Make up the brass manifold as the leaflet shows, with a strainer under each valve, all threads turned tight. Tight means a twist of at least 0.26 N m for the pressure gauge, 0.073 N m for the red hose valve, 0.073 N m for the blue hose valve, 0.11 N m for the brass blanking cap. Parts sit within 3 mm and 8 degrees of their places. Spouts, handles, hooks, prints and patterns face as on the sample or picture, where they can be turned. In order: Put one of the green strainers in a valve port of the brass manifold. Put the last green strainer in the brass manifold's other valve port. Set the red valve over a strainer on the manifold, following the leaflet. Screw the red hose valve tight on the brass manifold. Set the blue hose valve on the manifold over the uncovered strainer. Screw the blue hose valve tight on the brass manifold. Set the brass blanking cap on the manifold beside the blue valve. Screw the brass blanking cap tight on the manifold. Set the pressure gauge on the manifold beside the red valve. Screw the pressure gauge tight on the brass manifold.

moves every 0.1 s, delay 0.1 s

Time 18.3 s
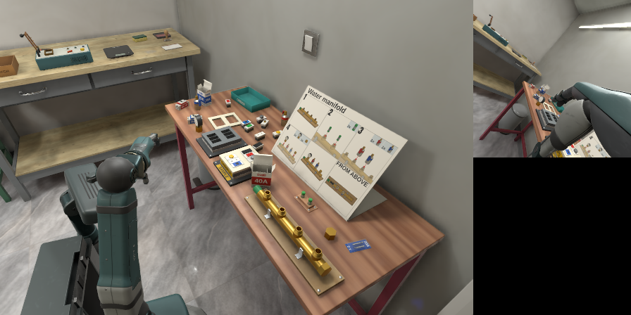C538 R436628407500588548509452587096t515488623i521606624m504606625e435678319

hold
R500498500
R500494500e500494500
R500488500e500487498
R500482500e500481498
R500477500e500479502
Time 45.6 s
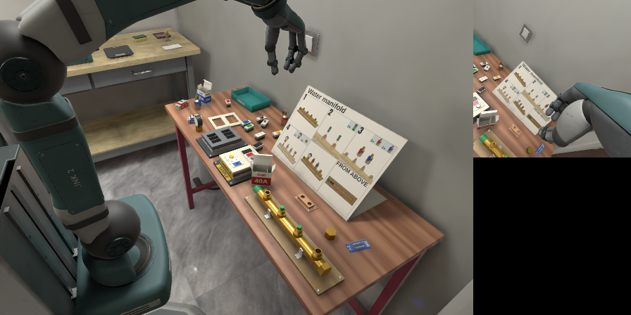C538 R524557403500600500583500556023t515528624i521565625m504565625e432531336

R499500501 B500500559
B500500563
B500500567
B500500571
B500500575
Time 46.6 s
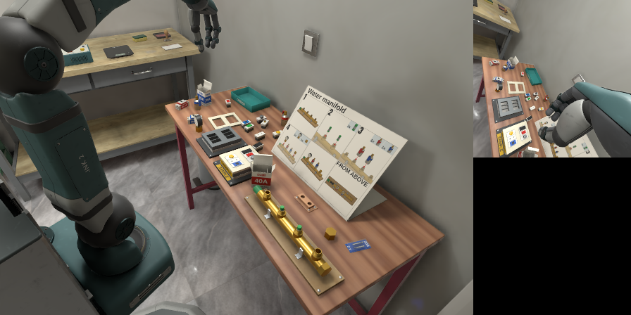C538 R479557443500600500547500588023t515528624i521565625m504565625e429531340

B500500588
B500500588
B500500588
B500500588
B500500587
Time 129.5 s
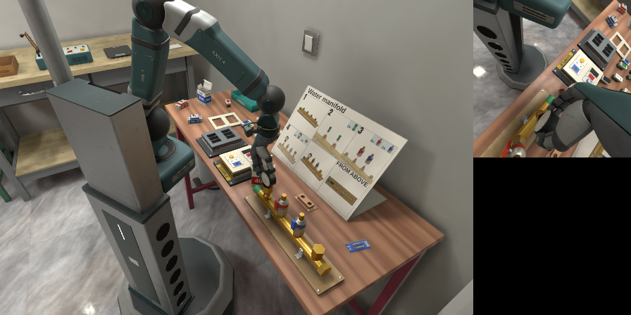C538 R522643407528580447462560571043t515517624i521575625m504576625e451533433

hold
R500500500
R500501500500501500500
R500504500
R500505500
R500506501
R500507501
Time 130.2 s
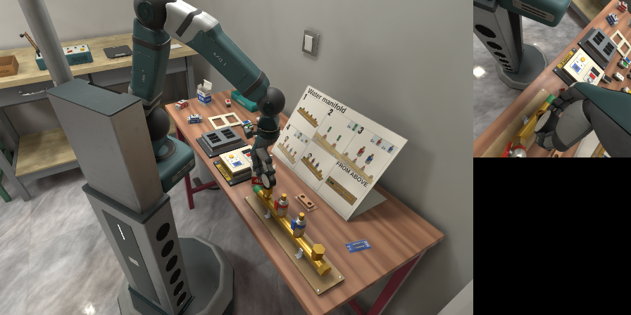C538 R522645407527580447463560571043t515517624i521575625m504576625e452533433

R500507501
R501505501
R501502501500504500500
R501501501500510500500
R503501501500519500500
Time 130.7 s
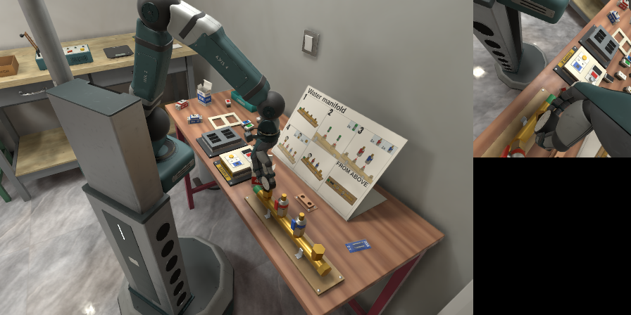C538 R522648407526580446464560572043t515517624i521575625m504576626e454534433

R504501502500528500500
R505501501500537500500
R506501501500542500500
R506501500500545500500
R506501499500546500500
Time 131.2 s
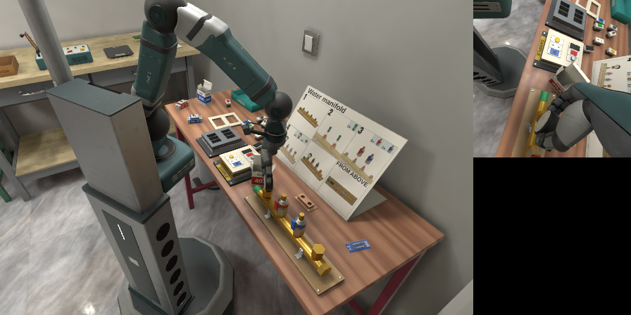C538 R523648408499580440500560580043t515517624i521575625m504576626e459535432

R507501497500548500500
R506501496500548500500
R505500495500549500500
R504500495500549499500
R503501494500549499500
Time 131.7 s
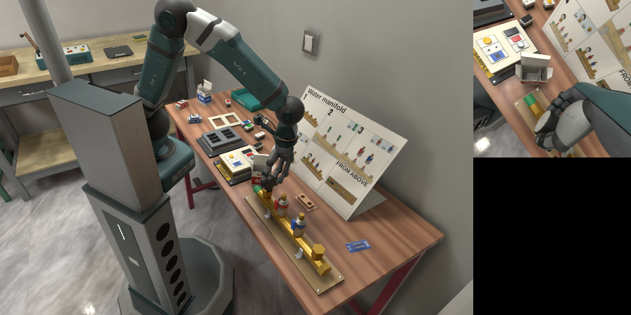C538 R524648408450579465565561546043t515517624i521574625m504576625e464537429

R502500493500549499500
R501500494500545500500
R500500495500538500500
R499500496500527500500
R499500498500517499500
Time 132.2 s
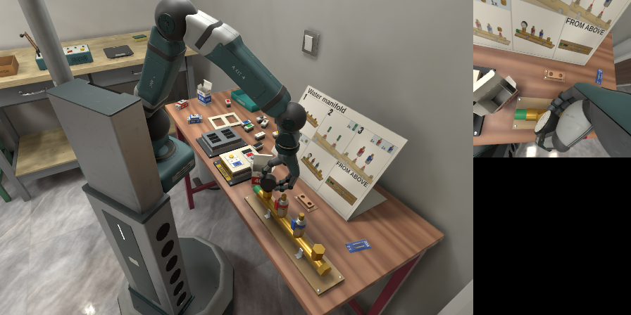C538 R525648406441580513578561484043t515517624i521574625m504576625e465538426

R499500499500508499500
R499500500500503500500
hold
hold
Rt502510499i500494499m500496499
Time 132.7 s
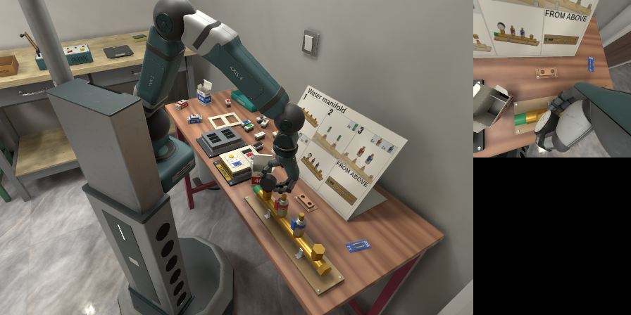C538 R525648406444580522574560471043t514517624i521574625m504576625e464538426

Rt501503500i500498500m500499500
Rt500499500i500501500m500501500
R500501500t500497500i500503500m500503500
Rt500495500i500505500m500505500
Rt500487500i500514500m500513500
Rt501489500i500511500m500510500
Rt501494500
hold
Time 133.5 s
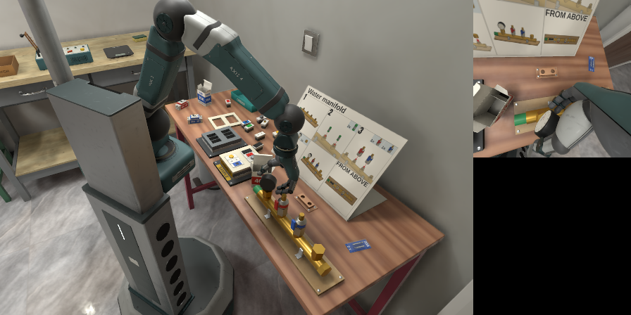C538 R525648406444580522574560471067t515505624i521587626m504588626e464538426

Rt500501500
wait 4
R501499500
hold
hold
R500497500
R501491500
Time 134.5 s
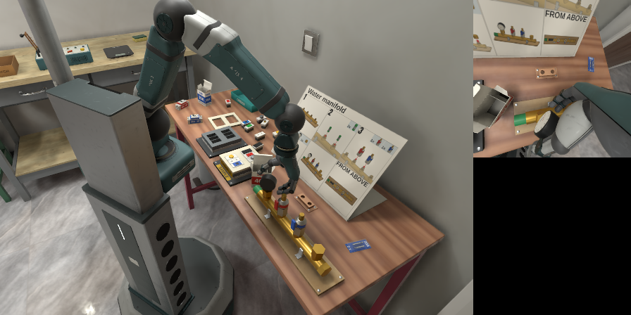C538 R526648406444580522574560471069t515505624i521589626m504589626e464538426

R502482500499498498500
R503476502498496495500
R508475506495490488500
R513479510492484481500
R516490514488478474500
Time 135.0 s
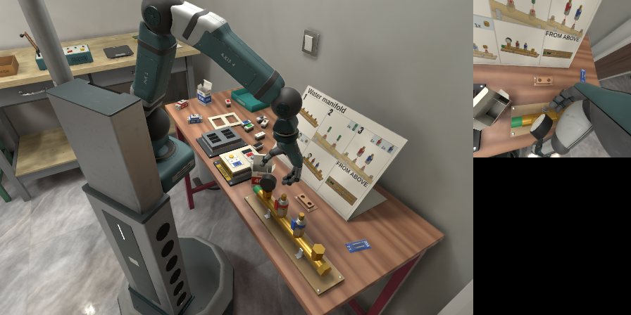C538 R529638407452587512584549477069t515505624i521589626m504589626e457535429

R516502516485475471500
R513512515486479474500
R509519512489485480500
R505522507493491489500
R502521504497496496500
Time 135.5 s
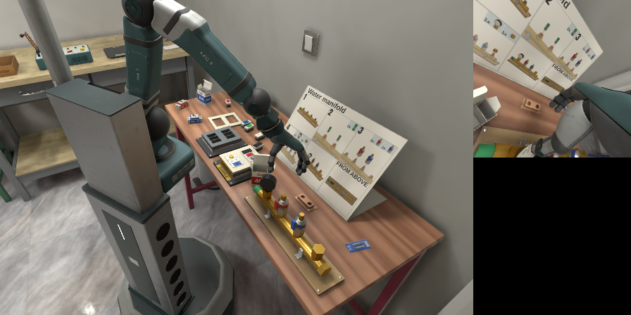C538 R537642412494598480600507503069t515505624i521589626m504589626e445532435

R500515502
R500509501
hold
hold
hold
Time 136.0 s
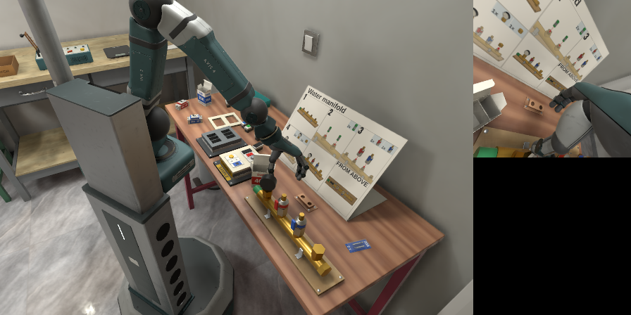C538 R537648413495598479600506505069t515505624i521589626m504589626e450533434

R505500496500501499500
R509500492500502499500
R510501485500503500500
R507501480500505500500
R500500476500506500500
R492500475500506500500
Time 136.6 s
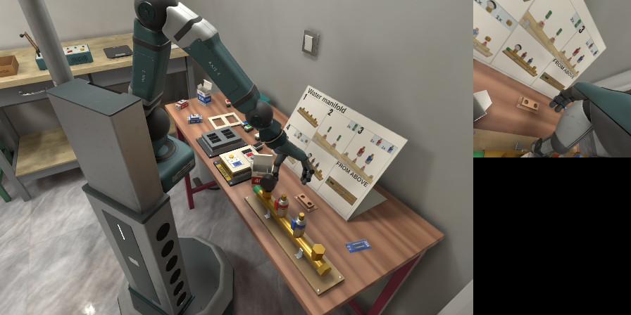C538 R541648407495598479600505500069t517505624i521589626m504589626e453533432

R483500480500506500500t498499500
R477500488500504500500
R474501500t499496500
R477501511500499500500
R483501520500496500500t501496500
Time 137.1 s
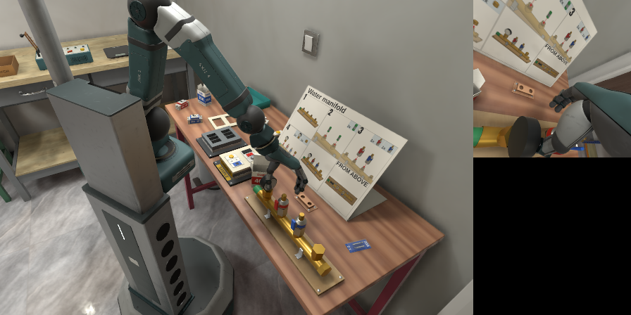C538 R532648400493598480600505492067t513507625i521589626m504589626e448532432

R492500525500494500500
R504500526500493500500t502499500
R513500524500493500500t503500500
R521500516500495500500t503501500
R525500507500497500500t503502500
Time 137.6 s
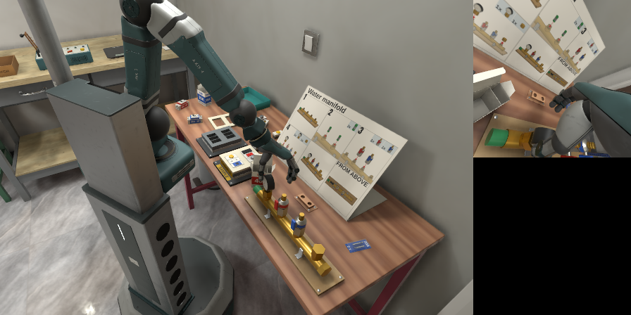C538 R529648410495598479600505501072t513502624i521589626m504589626e445532435

R524501495500500500500t502504500
R519501485500503500500
R511500477500505500500t499505500
R502500474500506500500
R491500475500507500500
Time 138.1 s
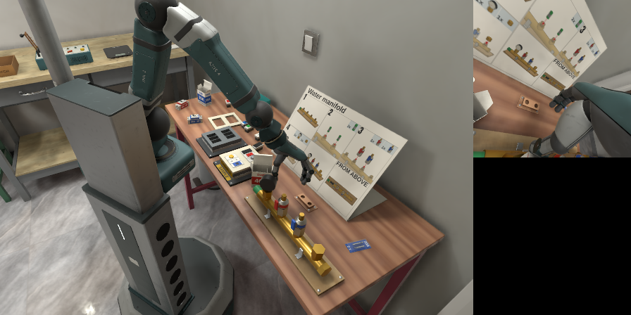C538 R540648407495598479600506501069t518505624i521589626m504589626e453534432

R483500480500506500500t497500500
R477500489500504500500t496498500
R474501500
R477501511500499499500t499496500
R483501519500497500500t501496500
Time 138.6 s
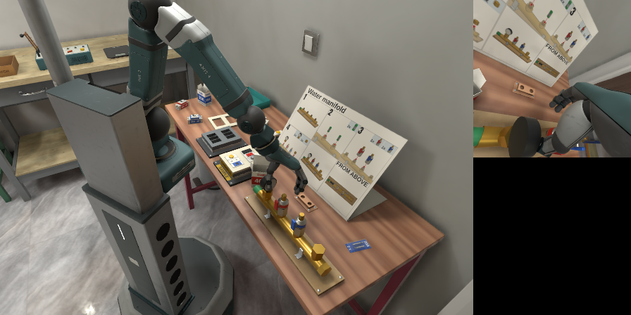C538 R534648399493598480600506492065t514509624i521589626m504589626e449532432

R493501525500494500500t502496500
R503500527500492500500t503497500
R513500523500493500500
R520500516500495500500t503500500
R525500506t503501500
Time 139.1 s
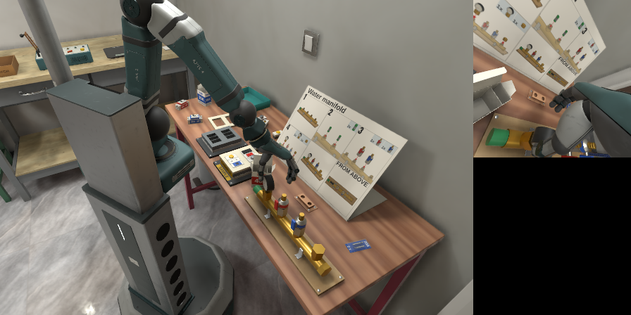C538 R530649411495598479600505502072t513502624i521589626m504589626e445532434

R525500496t503503500
R519501485500503500500
R512501477500505500500t500504500
R501500474500506500500t498504500
R492500474500507500500t497503500
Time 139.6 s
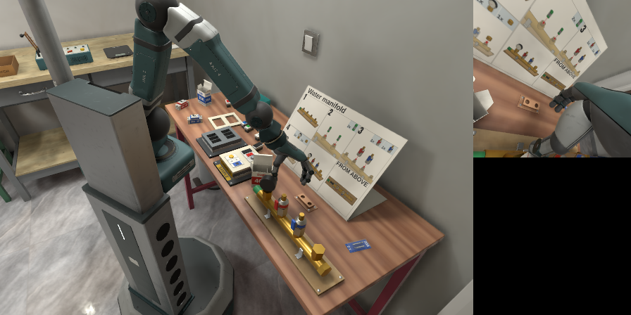C538 R541649407495598479600506501070t519504624i521589626m504589626e454534432

R483500481500506499500t496501500
R477501490500504499500t496499500
R476501502500501500500t497497500
R479500512500498500500t499496500
R486500517500496500500t501495500
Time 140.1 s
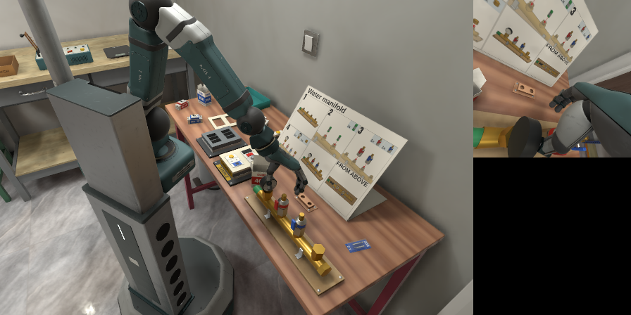C538 R534649399493598480600505492065t514509624i521589626m504589626e449533431

R494500518500496500500
R500501516500496500500t503497500
R503501513500497500500t505499501
R504500510500498500500t509500501
R504500506500499500500t512503501
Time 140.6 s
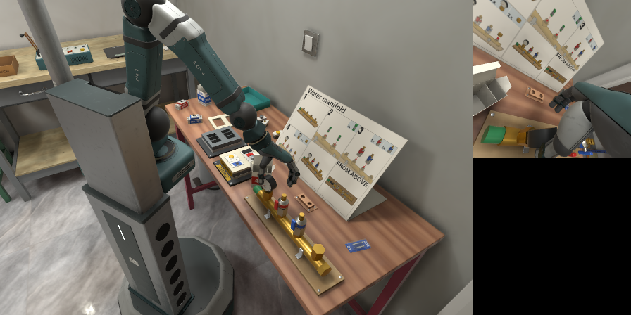C538 R530649408495598479600505499073t507501623i521589626m504589626e445532434

R504500503500499500500t514506502
R504499502t516509502
Rt518511502
Rt521514502
Rt522517502
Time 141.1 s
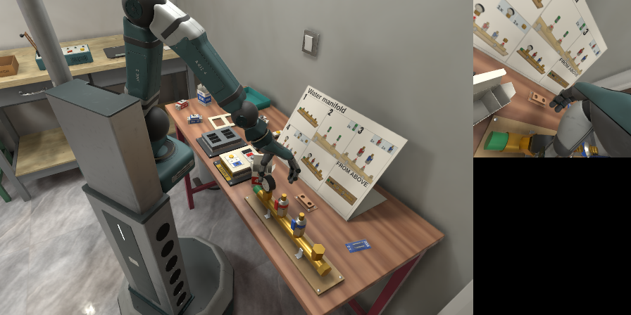C538 R531649411495598479600505502079t505495623i521589626m504589626e446532434

Rt524519501
Rt525521501
Rt523523500
Rt523524499
Rt524526498
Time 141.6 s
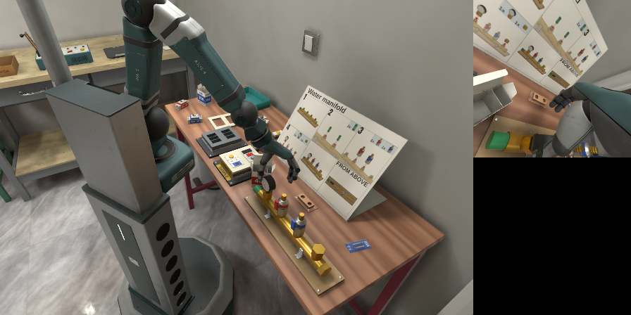C538 R530649411495598479600505503078t510496623i521589626m504589626e446532434

Rt524527498
Rt524528497
Rt526520500i500509500m500508500
R505500496t526520500
R504500496t527520500
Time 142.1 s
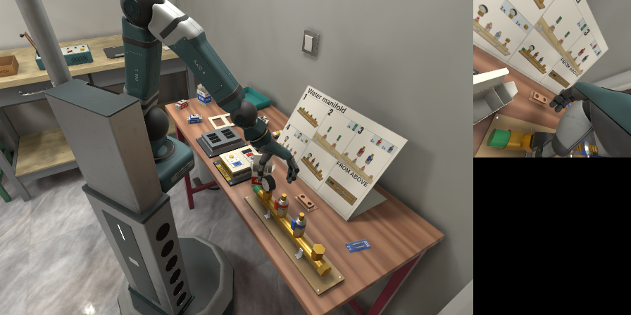C538 R530649411495598479600506503076t511498624i521589626m504589626e446532434

R500500496
R493499494500502500500t493493501
R490496494500502500500t481483501
R492492496500502500500t480482500
R494484497
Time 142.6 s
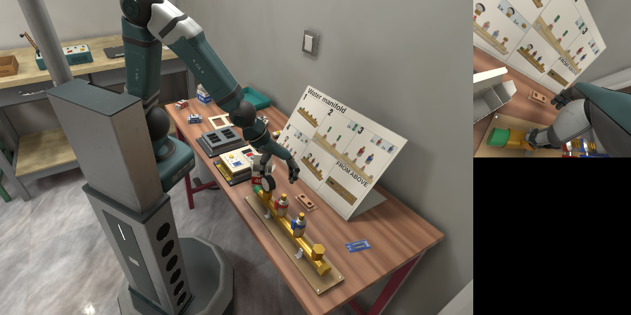C538 R529649410495598479600505501076t527507626i521598626m504597626e444532435

R495474498500501500500
R498464499
R500458500t499499500
R500458500
R500464500
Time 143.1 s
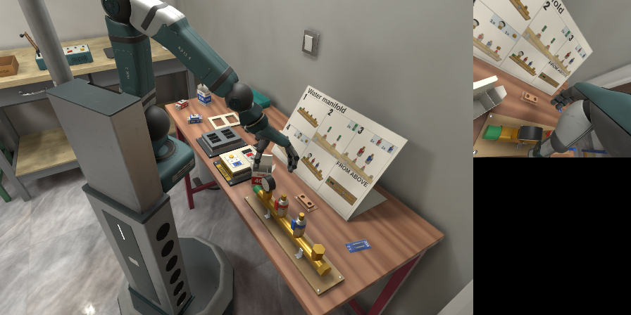C538 R527636409495598479600505499086t516497625i521598626m504597626e431531438

R500474500
R500485500
R500493499
hold
hold
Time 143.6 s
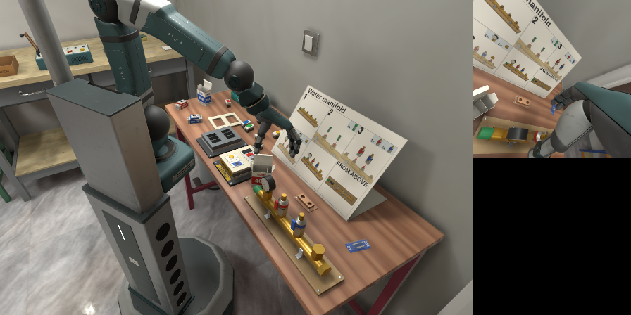C538 R527622409495598479600505499086t515496625i521598626m504597626e424531441

hold
hold
hold
hold
hold
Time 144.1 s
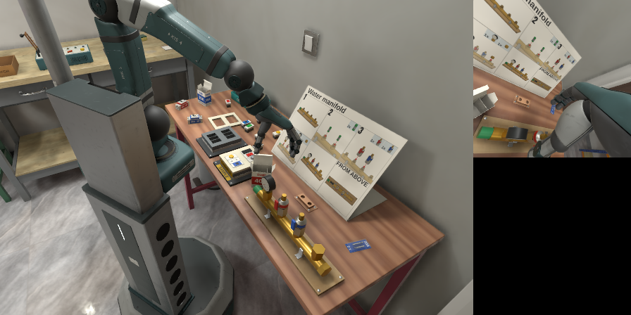C538 R527622409495598479600505499086t515496625i521598626m504597626e424531441

hold
hold
hold
hold
hold
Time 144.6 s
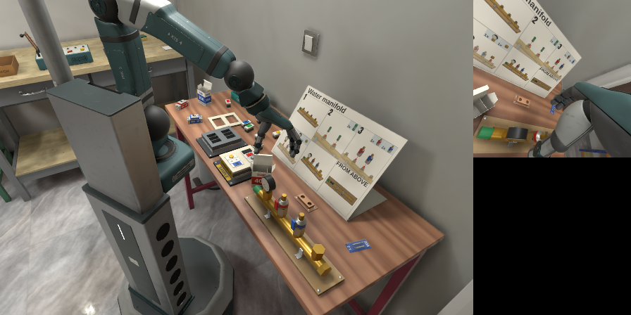C538 R527622409495598479600505499086t515496625i521598626m504597626e424531441

done
